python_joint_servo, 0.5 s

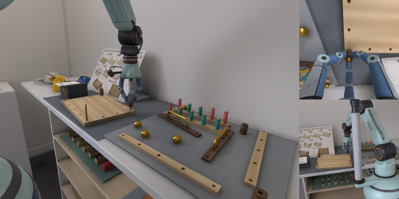R joints -20 32 98 -4 43 -32, 476 180 71, 0 0 -100, 58 81 0, 16, tips 0 -17 146, 14 8 146, -14 8 146. Torso joints 280. Base. Camera 33 -362 284, 69 66 -30, 70 -71 3
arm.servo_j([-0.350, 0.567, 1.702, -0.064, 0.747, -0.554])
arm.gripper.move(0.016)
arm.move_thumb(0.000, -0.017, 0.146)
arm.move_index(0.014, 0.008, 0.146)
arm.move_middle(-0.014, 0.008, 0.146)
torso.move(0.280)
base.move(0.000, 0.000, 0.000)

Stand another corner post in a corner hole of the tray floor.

arm.servo_j([-0.348, 0.603, 1.706, -0.067, 0.705, -0.552])
arm.gripper.move(0.001)
arm.move_thumb(0.000, -0.014, 0.145)
arm.move_index(0.010, 0.006, 0.145)
arm.move_middle(-0.010, 0.006, 0.145)
